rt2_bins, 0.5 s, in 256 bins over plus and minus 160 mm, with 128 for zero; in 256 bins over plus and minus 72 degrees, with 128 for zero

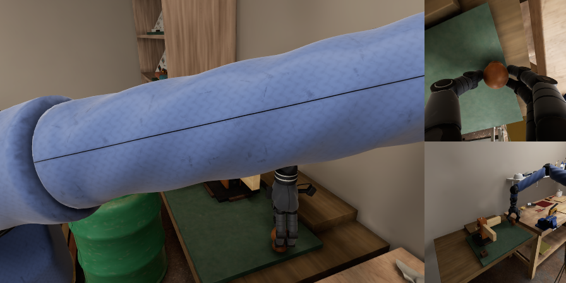R 666 -321 58, -1 0 -100, -69 -72 1, 44, tips 0 -34 176, 15 32 178, -15 32 178. Base. Camera 104 -658 606, 62 69 -38, 74 -68 -2

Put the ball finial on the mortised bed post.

0 158 153 182 125 113 150 206 128 128 128 128 128 128 128 128 128 128 128 128
